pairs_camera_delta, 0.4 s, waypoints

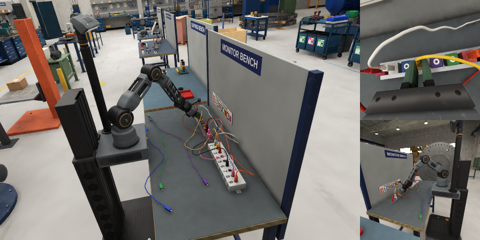R 141 -30 1628, 76 50 42, 17 47 -87, 13. Base. Camera 853, -8 -87 -49

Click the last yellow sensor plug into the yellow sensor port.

position x=+2 y=+23 z=+13 rotation rx=-0.7 ry=-1.2 rz=+1.6 grip=-13 | base forward=+0 left=+0 turn_left=+0.0
